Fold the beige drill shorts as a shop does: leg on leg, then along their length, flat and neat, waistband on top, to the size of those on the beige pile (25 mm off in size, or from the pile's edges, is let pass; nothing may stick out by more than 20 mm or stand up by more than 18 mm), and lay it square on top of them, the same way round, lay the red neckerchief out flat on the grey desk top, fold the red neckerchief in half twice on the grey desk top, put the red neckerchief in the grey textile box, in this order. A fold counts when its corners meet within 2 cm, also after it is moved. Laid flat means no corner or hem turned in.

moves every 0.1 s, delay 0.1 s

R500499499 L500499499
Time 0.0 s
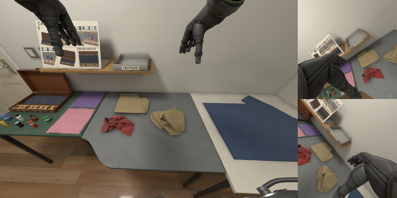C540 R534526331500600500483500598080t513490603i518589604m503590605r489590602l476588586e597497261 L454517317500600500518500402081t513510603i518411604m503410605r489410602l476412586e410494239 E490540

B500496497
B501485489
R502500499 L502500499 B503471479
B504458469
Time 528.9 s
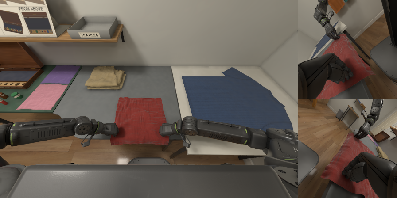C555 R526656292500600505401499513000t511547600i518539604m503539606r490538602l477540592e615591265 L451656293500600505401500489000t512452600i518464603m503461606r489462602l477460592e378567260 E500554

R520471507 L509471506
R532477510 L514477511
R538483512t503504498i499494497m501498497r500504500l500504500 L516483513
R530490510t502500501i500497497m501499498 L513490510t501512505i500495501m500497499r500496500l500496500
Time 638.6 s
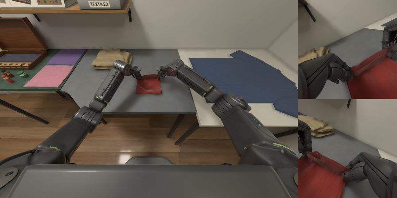C555 R520623383465594505501495600000t513535605i517545606m504543606r489539602l476540592e582587298 L486623383534594504499505400000t514465606i521456606m502461606r489461602l477460591e437602293 E500554

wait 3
R500499498
L499499498
hold
hold
L500499499
hold
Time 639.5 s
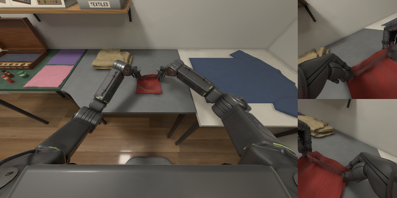C555 R520623383465594505501495600000t513535605i517545606m504543606r489539602l476540592e582587298 L486623383534594505499505400000t514465606i521456606m502461606r489461602l477460591e437602293 E500554

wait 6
R500499498 L500499498
R500499497 L500499497 B502500500
R500499494 L500499494 B505500500
R500500492 L500500492 B507500500
R500500489 L500500489 B509500500
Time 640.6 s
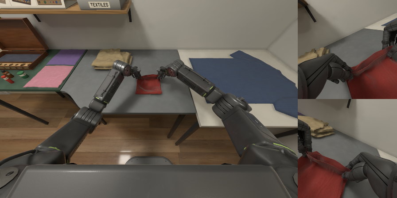C555 R520623382465594505501495600000t513535605i517545606m504543606r489539602l476540592e583587298 L486623382534594505499505400000t514465606i521456606m502461606r489461602l477460591e436603292 E500554

R501499486 L500499486 B511500500
R500499483 L500498484 B513500500
R500499483 L500500483 B514500500
R500499482 L500500482 B515500501
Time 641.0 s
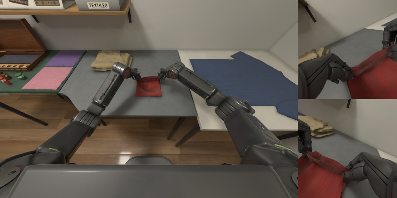C555 R520623377465594505501495600000t513535605i517545606m504543606r489539602l476540592e585588295 L486623378534594505499505400000t514465606i521456606m502461606r489461602l477460591e435605289 E500554

R500500480 L500499480 B515500501
R500499480 L500499480 B515500500
R500499480 L500499480 B515500500
R500499481e509500495 L500499481 B515500500
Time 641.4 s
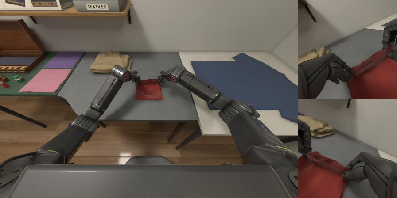C555 R520623370465594505501495600000t513535605i517545606m504543606r489539602l476540592e590590292 L486622370534594505499506400000t514465606i521456606m502461606r489461602l477460591e432609285 E500554

R500500483 L500500483499500500500 B514499500
R500499484 L500499485 B512499500
R501499486 L500499486 B510500501
R500499488 L500499488 B508500500
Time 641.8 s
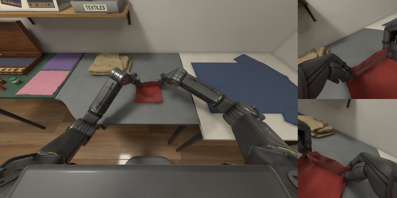C555 R520623365465594505501495600000t513535605i517545606m504543606r489539602l476540592e592590290 L486623365534594504499505400000t514465606i521456606m502461606r489461602l477460591e430610282 E500554

R499499491 L499499491 B505500500
B503500500
R500499497
hold
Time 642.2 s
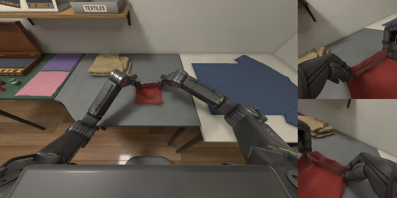C555 R520622362465594505501495600000t513535605i517545606m504543606r489539602l476540592e594591289 L486622363534594504499505400000t514465606i521456606m502461606r489461602l477460591e429612281 E500554

L500500499
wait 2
R500501502495500500500 L500500502495500500500e498492509
R500502504489500500500 L500502504489500500500e496484518
R500504507484500500500 L499504507484500500500e497477525
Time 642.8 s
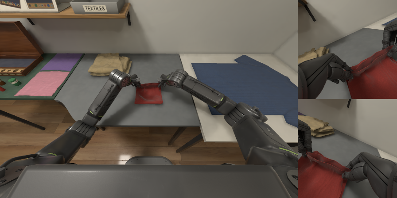C555 R520623363465594504501496600000t513535605i517545606m504543606r489539602l476540592e594591290 L486623363534594503499503400000t514465606i521456606m502461606r489461602l477460591e429611281 E500554

R500504508482500500500 L499505508482500500500e499474527
R500505508480500499500 L499505508480500500500e501471528
R500504507479500500500 L500505507479500500500e500466529
R500505507479499500500e477485519 L499504507479500500500e501463529
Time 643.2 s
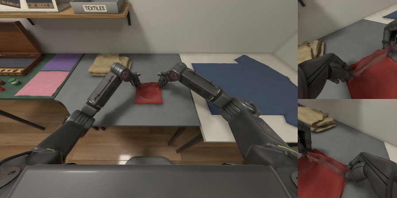C555 R520625365465592484501518598000t513535605i517545606m504543606r489539602l476540592e589587295 L486625365534592483499482402000t514465606i521456606m502461606r489461602l477460591e429603290 E500554

R500505506480500500500e477482519 L499504507480500500500e503462528
R501504506482500500500e478480518 L498503507482500500500e507465524
R501503505485500500500e479481516 L499503505485500500500e510470521
R501501503490500500500 L499501503490500500500e509480513
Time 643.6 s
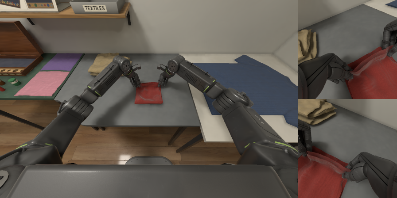C555 R520626367465585461500542591000t513535605i517545606m504543606r489539602l476540592e581582301 L486626367534585460499458409000t514465606i521456606m502461606r489461602l477460591e429590300 E500554

hold
hold
hold
hold
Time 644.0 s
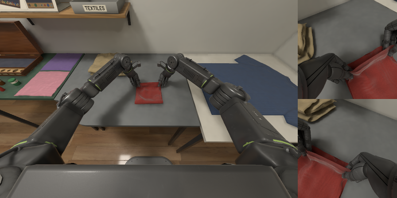C555 R520627367465581453500550587000t513535605i517545606m504543606r489539602l476540592e578579303 L486627368534581453499450413000t514465606i521456606m502461606r489461602l477460591e431585303 E500554

hold
R500500500 L499500501
R500500501e496495503 L499500502e501494503
R501500503500500499500e496493504 L499499503e502492504
R501500503e496492504 L499500503e501492504
L498499502
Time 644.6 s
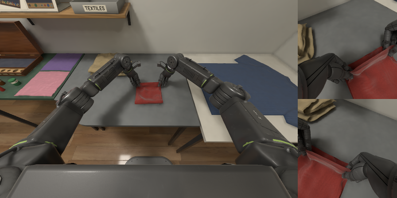C555 R521627368465581453501550587000t513535605i517545606m504543606r489539602l476540592e577577304 L486627368534581453499450413000t514465606i521456606m502461606r489461602l477460591e431584303 E500554

L499499501
hold
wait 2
Rt502522491i499485494m500494496r500501501l500501500 Lt501478492i495512496m502504497r500499500l500499501
Rt501510496i500495498m500500498r500507501l499506501 Lt500491496i496504498m501497498r500493500l499494501
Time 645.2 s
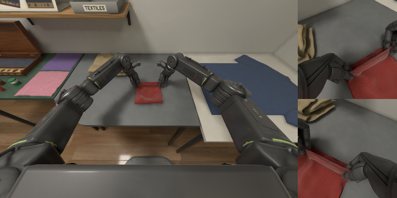C555 R521627369466582454501550587000t513535605i517545606m504543606r489539602l476540592e577576305 L485627369534582453499450413000t514465606i521456606m502461606r489461602l476460591e431582304 E500554

Rt500495499i500506500m500509500r499513500l499514501 Lt499506499i498495499m500491499r500490500l499485501
Rt500490499i499509499m500510499r500513500l500513500 Lt500511499i499491499m501488500r500488500l500487500
Rt500489500i500511500m500509500l501509499 Lt500511498i499490498m501488500r501493500
Rt500493500i500505499m500504500r501504500 Lt500507499m501493500r500494500l501496499
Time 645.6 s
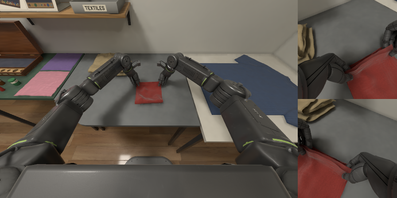C555 R521627369466582454501550587005t513532604i518549606m503550605r489550602l476552592e577576305 L485627369534581453499450413004t513469605i518453605m503453605r489452602l476448593e431582304 E500554

Rl501502500 Lt500502500i500498500m500498500
hold
Ri500499500
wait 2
R500498502504500500500t500494500i500506500m500506500r500506500l500506500 L500498502505499500500t500506500i500494500m500494500r500494500l500494500e497497501
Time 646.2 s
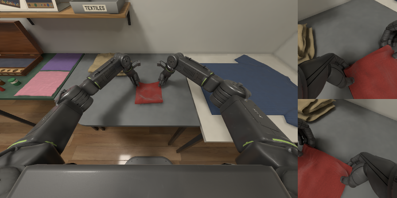C555 R521627369466582454501550587016t513525604i518554605m503554605r490554602l477556592e577576305 L485627369534581453499450413016t513475604i518446605m503446605r489446602l477444592e431582304 E500554

R500497506509500501500t500493500i500507500m500507500r500507500l500507500 L500497505509499500500t500507500i500493500m500493500r500493500l500493500
R500495508511500501500 L499495508511500500500e491495499
R501494509510500501500 L499495509510500500500
R502493510507500500500 L498493510507500500500
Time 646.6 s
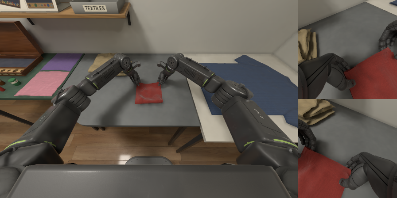C555 R521626371465585461501541591029t513518604i518560605m503560605r490561602l477562592e579576304 L485626372534586461500459409029t513482605i518440605m503440605r489439602l477438592e429582303 E500554

R502493511 L498493511
R503491511 L497491511
R504490510 L496490510
R505488507501500500500 L495488506501500500500
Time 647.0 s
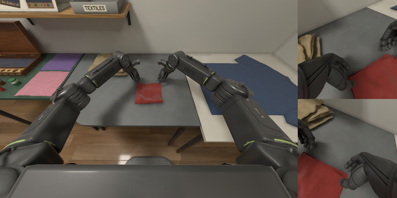C555 R522624376465587465500537593030t513518604i518560605m503561605r490561602l477563592e578575304 L484624376534587465499463407030t513482604i518439605m503439605r489439602l477437592e429580304 E500554

R506488504501499499500 L496487502502501501500
R506487501503496498500 L496487499503504502500
R506486500505493497500 L496486498505507503500e494490502
R506486499507490496500 L495486498507510504500e490487501
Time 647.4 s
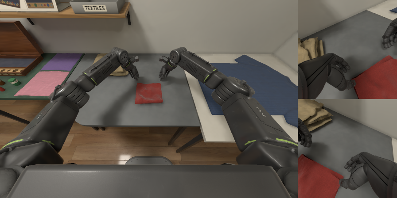C555 R524619377468589467497534594030t513518604i518560605m503561605r490561602l477563592e579573305 L483619377531589467496466406030t513482604i518439605m503439605r489439602l477437592e428577305 E500554

R506486498509488495500 L495486497508512505500e489487500
R505486497510486495500 L494486496510514505500
R505486496511485494500 L494486496511515506500
R505486495511484493500 L494486496512516506500
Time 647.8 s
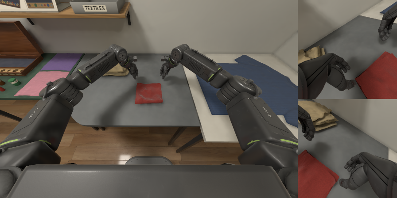C555 R526615377478593472486525596030t513518604i518560605m503561605r490561602l477563592e581571305 L481615377522593472485475404030t513482604i518439605m503439605r489439602l477437592e424574305 E500554

R504487495512483493500 L494487495512517507500
R504487494512483493500 L494487495512517507500
R504489494511484494500 L495489495511516506500
R503492495507489496500 L496492497507511504500
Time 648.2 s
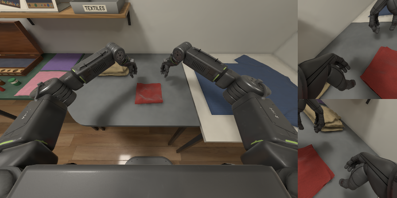C555 R528611376491598483468513594030t513518604i518560605m503561605r490561602l477563592e586570303 L478611376509598483467487406030t513482604i518439605m503439605r489439602l477437592e419572303 E500554

hold
hold
hold
hold
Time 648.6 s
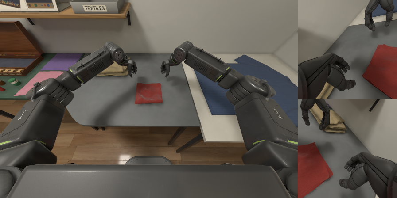C555 R529610376494599487462510592030t513518604i518560605m503561605r490561602l477563592e588569302 L477610376506599487461490409030t513482604i518439605m503439605r489439602l477437592e417572303 E500554

R499499492502502499500t500503500i500498500m500497500r500497500l500498500 L501499493502504500500t500496500i500502500m500503500r500503500l500503500
R497500485503504499500t500505500i500496500m500495500r500495500l500496500 L501499488504509501500t500494500i500504500m500505500r500505500l500506500
R496500479504505498500t500505500i500496500m500495500r500495500l500496500e512499494 L502500483505513501500m500505500r500505500
R496500477504506498500t500504500i500496500m500494500r500495500l500495500 L502500482505515501500t500495500i500504500m500505500r500505500l500505500
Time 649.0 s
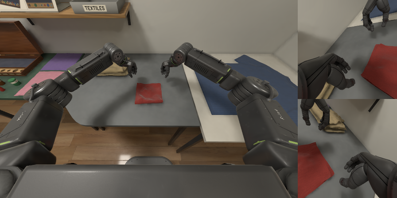C555 R528610372495599490465508593022t513522604i518557605m503556605r490556602l477559592e591569301 L478610373504599490453493412021t513477604i518443605m503444605r489443602l477442592e415572301 E500554

R496500476504506498500t500504500i500496500m500494500r500495500l500495500 L503501480504516500500t500496500i500504500m500505500r500505500l500505500
R496502475503506498500i500496500m500494500r500495500l500495500 L503502479504517500500t500496500i500504500m500505500r500505500l500505500
R495503474503506498500t500503500i500495500m500494500r500495500l500494500 L504502477504518499500t500496500i500504500m500505500r500505500l500505500
R495503472503507498500t500504500i500495500m500494500r500495500l500494500 L504503476505519499500t500496500i500504500m500505500r500506500l500505500
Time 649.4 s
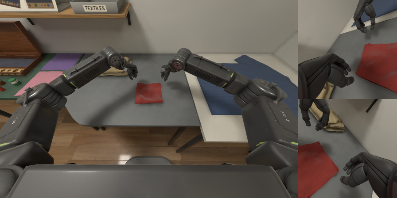C555 R526611364497600495473504596012t513526604i518552605m503549606r490550602l477553592e595570298 L478611366502600495436498423011t513472605i518447605m503450605r489449602l477448592e410574298 E500554

R494503471503507499500t500504500i500495500m500494500r500494500l500494500e506500496 L504503475505520499500t500495500i500504500m500505500r500506500l500505500
R494504470503507499500t499504500i500495500m500495499r500494500l500494500e506493498 L504504475504520499500t500495500i500504500m500505500r500506500l500505500
R494505470502507499500t499504500i500495500r500495500l500495500e504489500 L505505474503520499500t500495500i500504500m500505500r500505500l500505500
R494505470502507498500t500504500i500495500m500498500e503489501 L505505473503520499500t500495500i500504500
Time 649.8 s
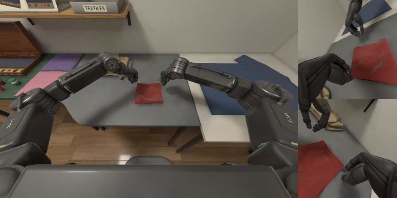C555 R524612354499600499481501598001t512531604i518546606m503543605r489543603l476545592e598569297 L480612358503600500420502441000t513467605i518452605m503456606r489457603l477455592e406576294 E500554

R494506470501507499500t500505500i500496500e501489502 L505505473503520498500i500504500
R494506469501507499500t500505500e499490503 L505506472502520498500i500505500
R494506469500507499500t500505498i500496498m500498499e498489504 L506509471501521498500t500495498i500502499m500502499
R493507468500507500500t502515494i499490496m500496498e494488506 L506512470501522498500t501486495i499506497m500504498
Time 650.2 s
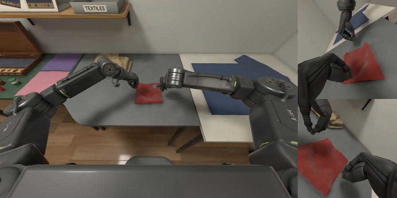C555 R522614345500600501489499599000t512534605i518543606m503542606r489542602l476544592e598566297 L482614350505600502409505460000t513465605i518455606m503458606r489458602l477456592e403577292 E500554

R493508467500508500500t502518492i499489495m501495497e492484508 L507515469501522497500t501484494i499507497m500504498
R493510468500507500500t501509497i499494498m501498499e488480510 L508517469501521497500t501491497i500505499m500502499
R495512473499506500500t501502500i499497499m500499500e486480510 L507515474500517497500t501498499i500503499m501501499
R497516479499504500500m500499500e488487508 L505512481500513498500i500503499m501501500
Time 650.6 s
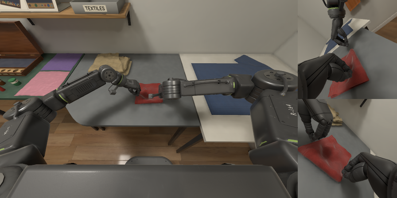C555 R520618333500600501499499600000t512536604i518543606m504541605r489542602l476544592e595559301 L485620338509600502401509487000t513462604i518455606m503458605r489458602l477456592e402582288 E500554

R498523486t501502499e486490508 L503507489
R499529492i500497499e485493508 L501503495500503499500t500495499
R500522496 Lm500501499
R501512498 Lt500496499
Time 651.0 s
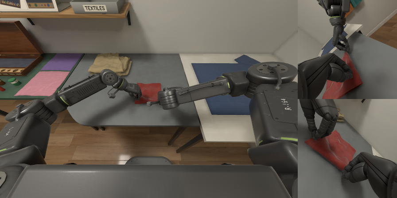C555 R519626329500600501501499600000t512535604i518543606m504541605r489542602l476544592e591556303 L485622336510599501401510493000t513463605i518455606m504458606r489458602l477456592e402583288 E500554

Lt500497499
hold
hold
hold
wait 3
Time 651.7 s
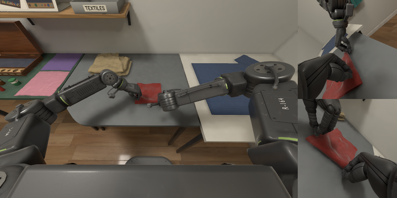C555 R519628329500600500501500600000t512535604i518543606m504541605r489542602l476544592e590556303 L485622336511599501401511493000t513463605i518454606m504458605r489458602l477456592e402583287 E500554

L501501499
L501503499
L500505499
L500505499
L500505499
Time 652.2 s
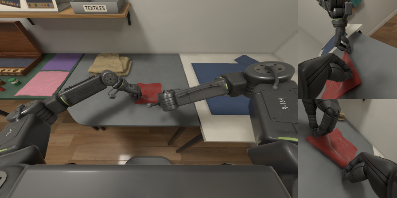C555 R519628329500600500501500600000t512535604i518543606m504541605r489542602l476544592e590556303 L485623336511599501401511493000t513463605i518454606m504458605r489458602l477456592e402583287 E500554

L500505499
L500505499
L500505499
L501505499
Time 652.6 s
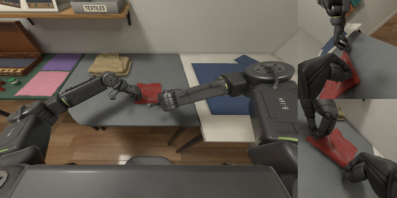C555 R519628329500600500501500600000t512535604i518543606m504541605r489542602l476544592e590556303 L485625336511599501401511493000t513463605i518454606m504458605r489458602l477456592e402584287 E500554

L501505499
L500505499
L500505499
L500505499t500495498m500503499r500503500l500501500
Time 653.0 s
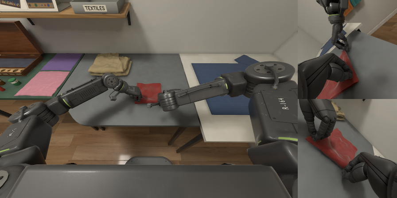C555 R519628329500600500501500600000t512535604i518543606m504541605r489542602l476544592e590556303 L485628336511599501401511493000t513463605i518454606m504458605r489458602l477456592e402585287 E500554

L501505499t502485494i499509497m500506498r500504500l500504500
L501505499t503473486i498515493m501509496
L500505499t505468480i498519490m501510494e502499502
L500505499
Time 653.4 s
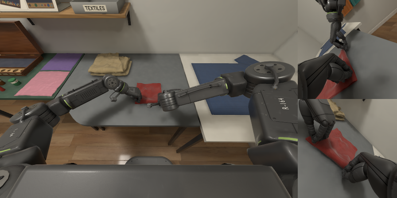C555 R519628329500600500501500600000t512535604i518543606m504541605r489542602l476544592e590556303 L485630335511599501401511493000t513458603i519455606m505460605r489462603l477460592e403586286 E500554

L500505500
L500505499t505472482
L500499499
hold
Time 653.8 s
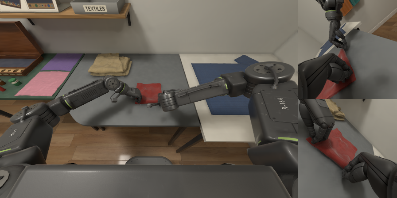C555 R519628329500600500501500600000t512535604i518543606m504541605r489542602l476544592e590556304 L485631336511599501401511493000t512456602i519456605m504461604r489462602l477460592e403586287 E500554

hold
hold
Lt505475483
Rt500503499
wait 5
L500501500
hold
hold
hold
